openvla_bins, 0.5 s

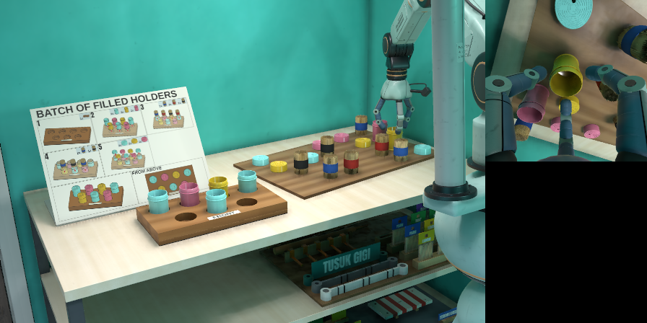R 470 -108 1838, 5 94 33, -87 21 -45, 58, tips 0 -37 146, 32 18 146, -32 18 147. Base. Camera 602, -5 -94 -33

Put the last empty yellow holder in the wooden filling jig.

128 132 130 128 128 128 71 128 134 128 123 125 128 135 124 127 128 128 128
